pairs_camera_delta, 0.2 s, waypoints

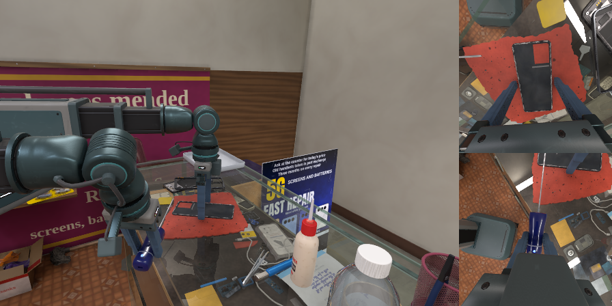R -159 189 509, 0 76 65, 99 6 -8, 30. L -68 144 712, -4 95 31, 9 -31 95, 80. Camera 378, 3 -95 -31

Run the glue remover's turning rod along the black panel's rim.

R: position x=+1 y=-17 z=-6 grip=-7 | L: position x=+1 y=-17 z=-6 rotation rx=+0.0 ry=+0.0 rz=-0.1
